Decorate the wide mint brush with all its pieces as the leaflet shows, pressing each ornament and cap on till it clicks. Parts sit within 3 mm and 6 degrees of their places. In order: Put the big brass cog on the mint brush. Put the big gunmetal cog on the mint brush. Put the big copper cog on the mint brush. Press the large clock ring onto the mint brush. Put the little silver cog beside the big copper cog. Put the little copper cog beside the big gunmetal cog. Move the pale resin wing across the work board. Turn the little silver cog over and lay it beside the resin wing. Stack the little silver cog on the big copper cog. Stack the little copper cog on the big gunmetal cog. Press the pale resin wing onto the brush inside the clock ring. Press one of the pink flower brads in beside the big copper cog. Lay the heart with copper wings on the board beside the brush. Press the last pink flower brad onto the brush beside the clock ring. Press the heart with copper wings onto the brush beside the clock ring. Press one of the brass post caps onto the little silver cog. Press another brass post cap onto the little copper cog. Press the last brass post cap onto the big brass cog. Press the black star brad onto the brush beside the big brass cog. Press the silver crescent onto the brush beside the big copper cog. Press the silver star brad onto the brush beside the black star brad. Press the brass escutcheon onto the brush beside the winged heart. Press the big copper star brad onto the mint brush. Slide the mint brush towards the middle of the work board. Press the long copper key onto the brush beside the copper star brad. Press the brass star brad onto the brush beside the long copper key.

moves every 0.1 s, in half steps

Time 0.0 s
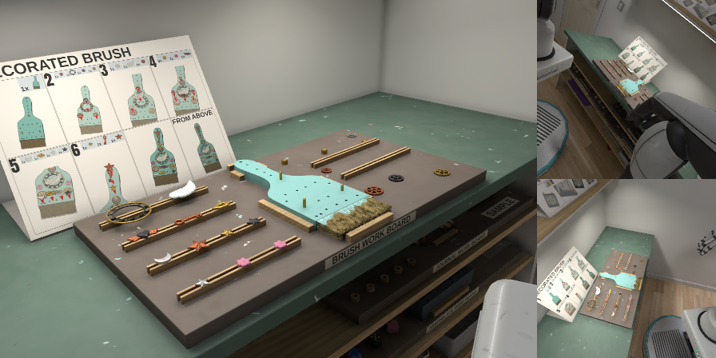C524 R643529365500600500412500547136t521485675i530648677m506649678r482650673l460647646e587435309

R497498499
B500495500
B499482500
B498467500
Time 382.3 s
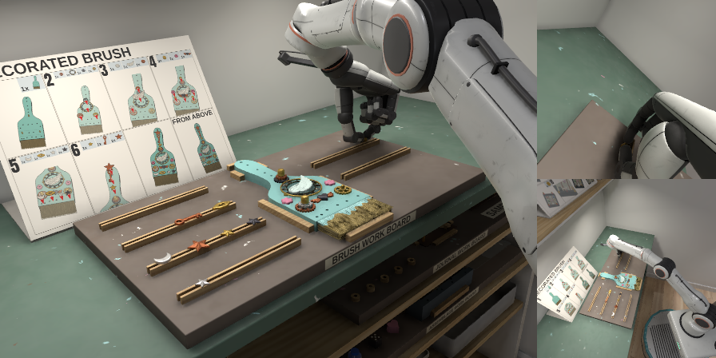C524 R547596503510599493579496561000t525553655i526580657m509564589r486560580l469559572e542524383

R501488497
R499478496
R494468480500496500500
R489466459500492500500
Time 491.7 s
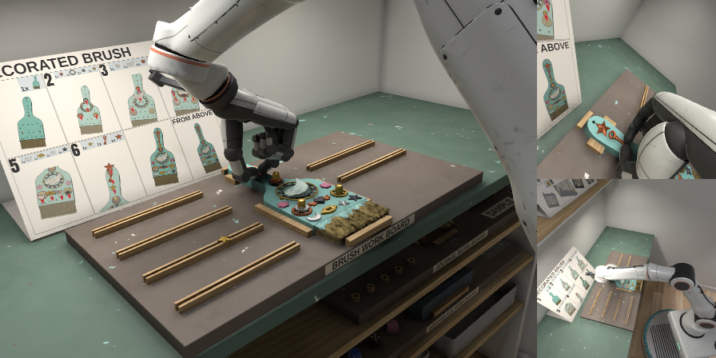C524 R490594455505600502574496568000t524554655i526580657m509564589r486561579l469559572e526497351

hold
R504498502
R503498501
R502500499
R502502499
hold
R502504499
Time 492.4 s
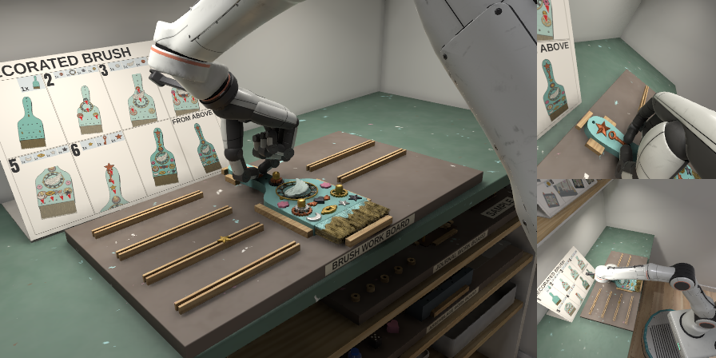C524 R490594455505600502574496568000t524554655i526580657m509564589r486561579l469559572e526497351

R504504499
R508500502
hold
hold
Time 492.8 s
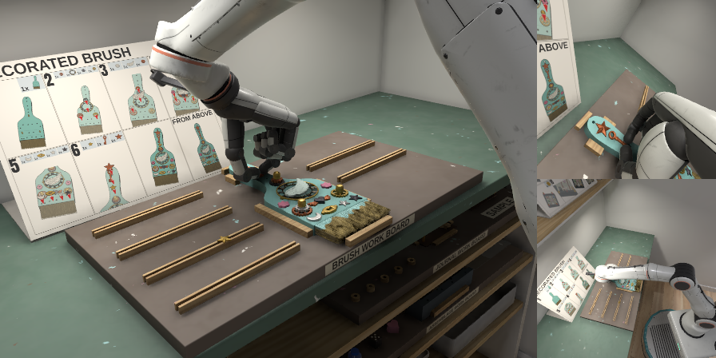C524 R490594455505600502574496568000t524553655i526579657m509564589r486561579l469559572e526497351

R506498498
R505498497
R503500498
R502502499
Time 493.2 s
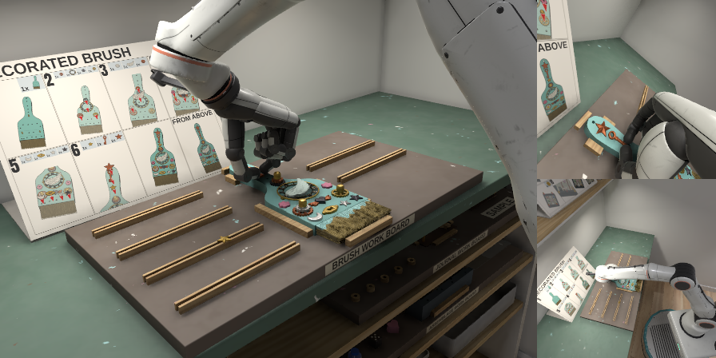C524 R490594455505600502574496568000t524553655i526579656m509564589r486561579l469559572e527497351

R502504499
R503506498
R504504499
R506502498
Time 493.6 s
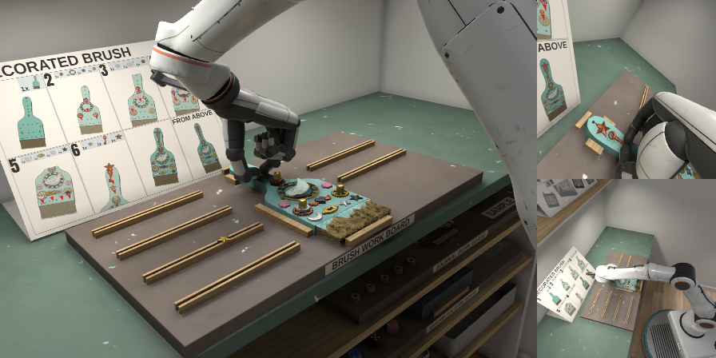C524 R490594455504600502574495568000t524553654i526579656m509564589r486561579l469559572e527497351

R507500495
hold
R505500494
R503498498
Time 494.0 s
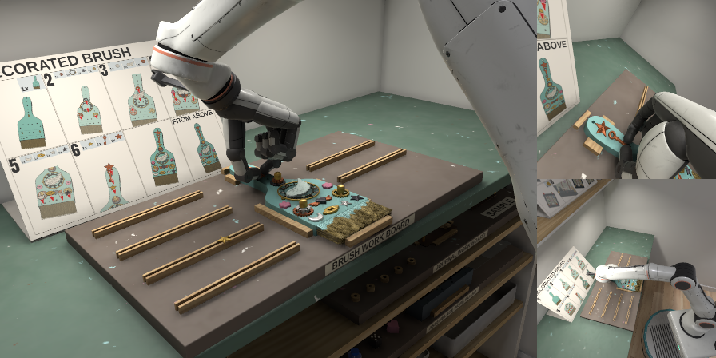C524 R491594455505600502574496568000t524553655i526579656m509564589r486561579l469559572e527496351

R502500499
R500504500
hold
R502506499
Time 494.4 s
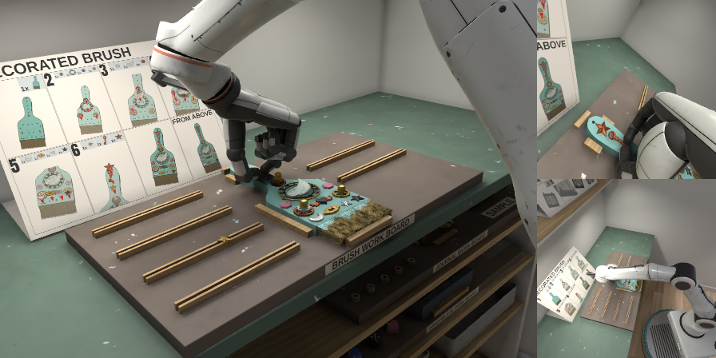C524 R491594455505600502574495567000t524553655i526579656m509564589r486561579l469559572e527496351

R502504499
R499502496
R498502494
R498500494
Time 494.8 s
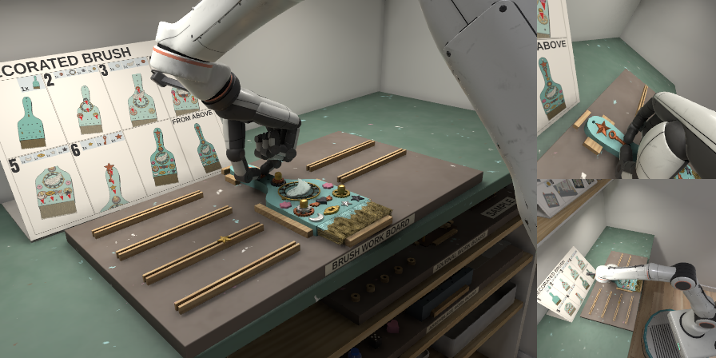C524 R491594454505600502574495567000t524554655i526580657m509564589r486561579l469559572e527496351

R497498492
R501500497
R502502499
R502504499
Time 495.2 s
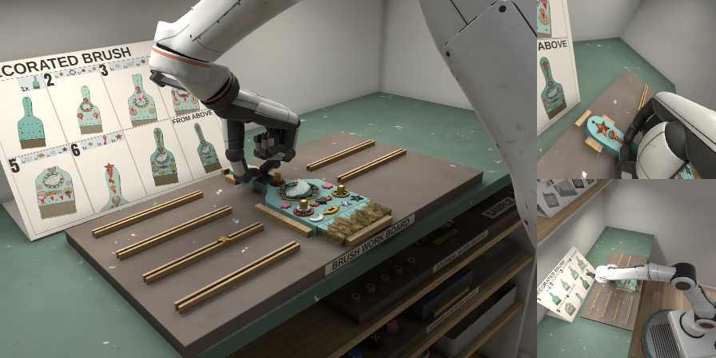C524 R490594454505600502574495567000t524554655i526580656m509564589r486561579l469559572e527496350

hold
R502506499
R501506497
R499502496
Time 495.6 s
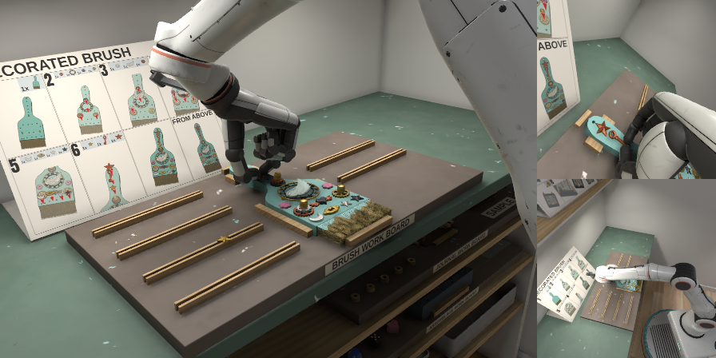C524 R490594454505600502574495567000t524554655i526580657m509564589r486561579l469559572e527496350

R498502494
R497502495
R495500496
R498500497
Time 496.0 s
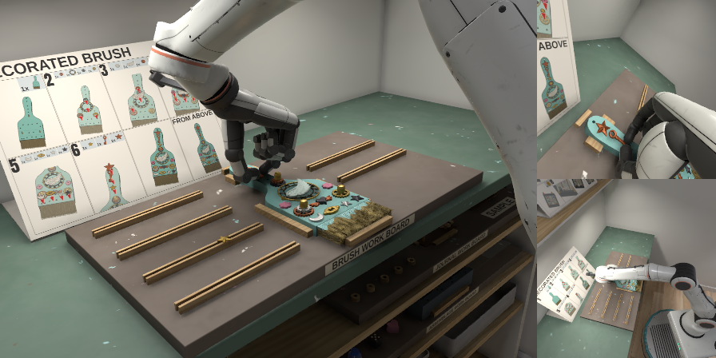C524 R490594454505600502574495567000t524554655i526580657m509564589r486561579l469559572e526496351

R501502497
R501504497
hold
R501506497t502509495
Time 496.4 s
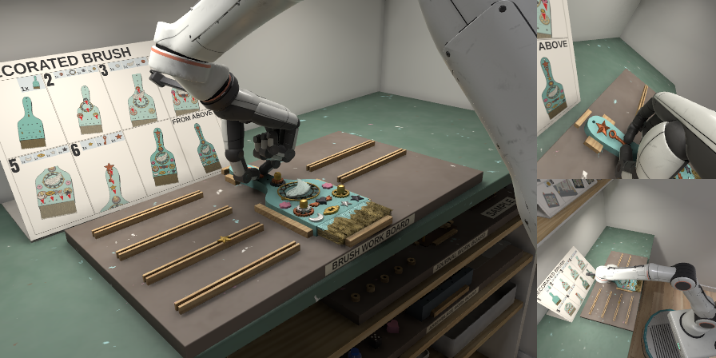C524 R490594454505600502574495567000t524554655i526580657m509564589r486561579l469559572e527496350

R498504497
R493502497
hold
R492500498
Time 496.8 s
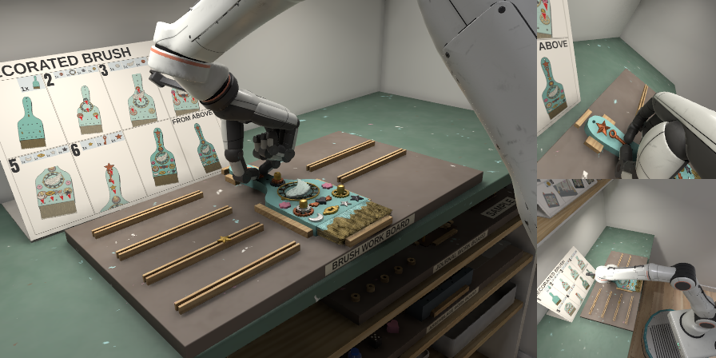C524 R490594454505600502574495567000t524554654i526580656m509564589r486561579l469559572e526496351

hold
R498500497
R501502497
hold
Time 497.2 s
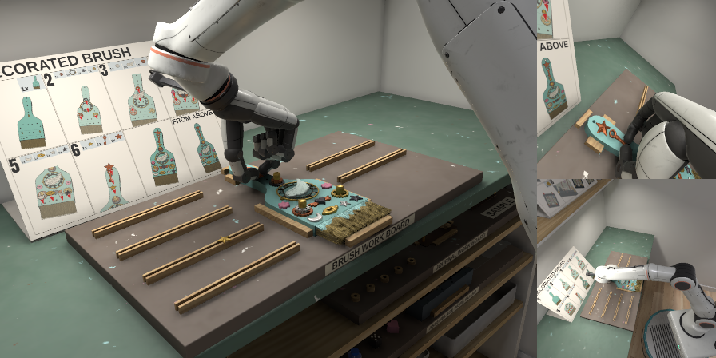C524 R490594454505600502574495567000t524554654i526580656m509564589r486561579l469559572e526496351

R501504497
hold
R496502498
R493500500
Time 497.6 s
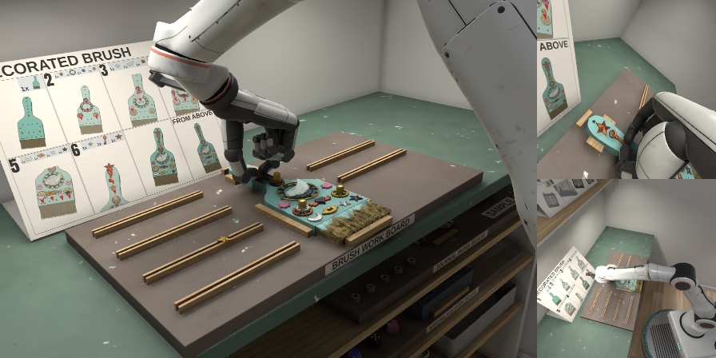C524 R490594454505600502574495567000t524554654i526580656m509564589r486561579l469559572e526497351

hold
R492498503
R497498499
R501500497
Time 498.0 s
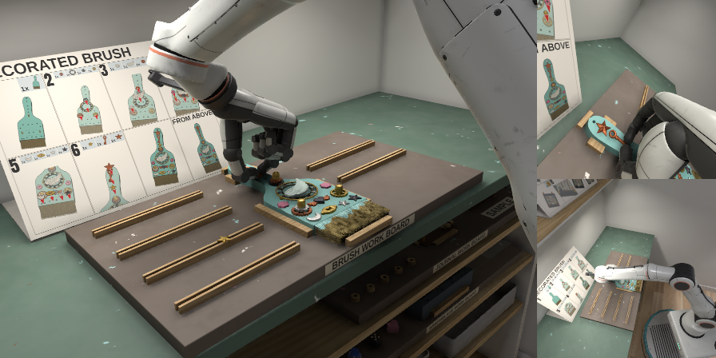C524 R489594455505600502574496567000t524554654i526580656m509564589r486561579l469559572e526497351

R502502496
R502504496
hold
R499504498
R499502498
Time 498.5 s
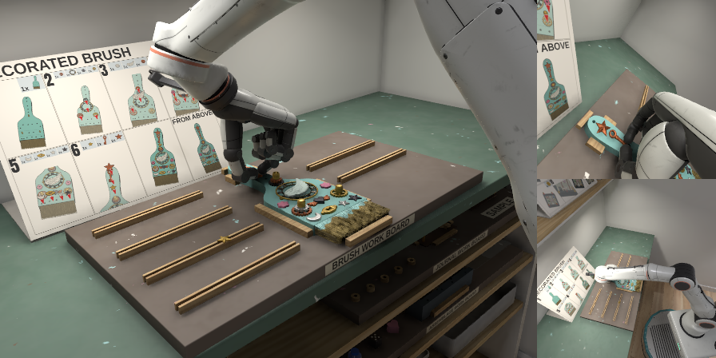C524 R489594455505600502574495567000t524554654i526580656m509564589r486561579l469559572e526497351

R498500501
hold
R499498506
R500498500
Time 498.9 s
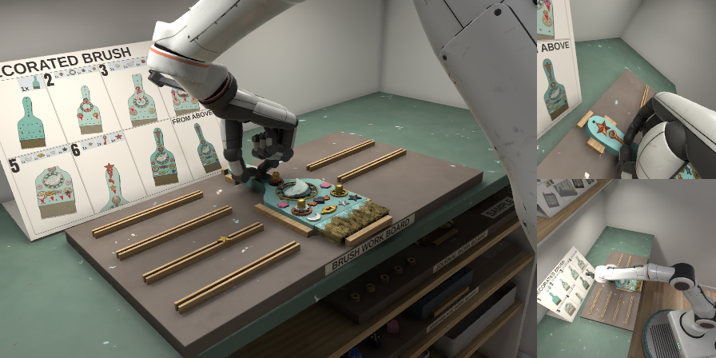C524 R490594455505600501574496567000t524553654i526579656m509564589r486561579l469559572e526497351

R501500497
R501502497
hold
R501504497
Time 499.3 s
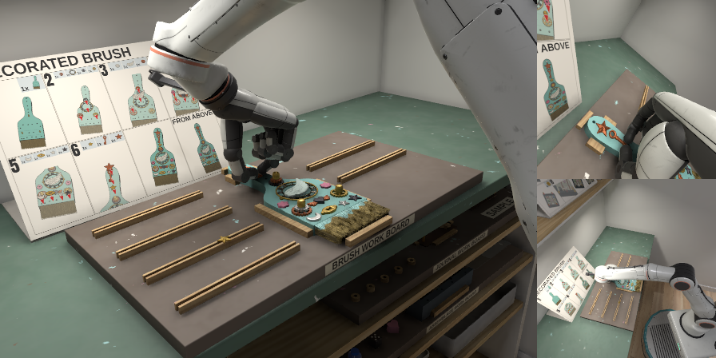C524 R490594455505600502574495568000t524553654i526579656m509564589r486561579l469559572e526497351

R502504499
R504500502
R502500503
R502500503
